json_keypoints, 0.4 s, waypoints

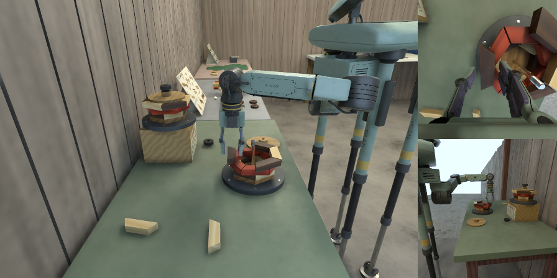R 678 104 117, 0 0 -100, -94 34 0, 47. Base. Camera 965 868 531, -23 -88 -42, -96 27 -4
{"arm": {"points": [677.9, 104.2, 236.6, 710.1, 92.9, 116.7, 646.8, 115.5, 116.5]}, "base": [0.0, 0.0, 0.000]}

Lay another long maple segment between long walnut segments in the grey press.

{"arm": {"points": [686.3, 54.2, 276.0, 718.0, 41.3, 156.1, 655.8, 66.8, 155.8]}}
